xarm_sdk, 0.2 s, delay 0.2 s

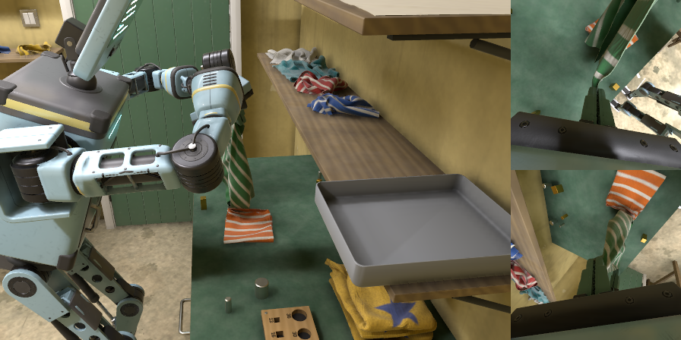R 491 63 1172, 27 42 -87, -78 -43 -45, 2. L 416 252 1014, 22 -39 -89, -82 -56 4, 2. Base. Camera 419 -1055 1600, 9 88 -47, 99 -10 0
right.set_servo_cartesian([490.6, 62.6, 1171.5, -152.4, 12.3, -54.9])
right.set_gripper_position(14)
left.set_servo_cartesian([416.3, 252.5, 1013.5, 177.3, -26.8, -54.3])
left.set_gripper_position(14)
base.move(0.0, 0.0, 0.0)

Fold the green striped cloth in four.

right.set_servo_cartesian([491.2, 15.6, 1171.2, -154.1, 13.4, -59.0])
right.set_gripper_position(10)
left.set_servo_cartesian([419.2, 223.4, 1037.3, 181.4, -26.3, -63.8])
left.set_gripper_position(4)
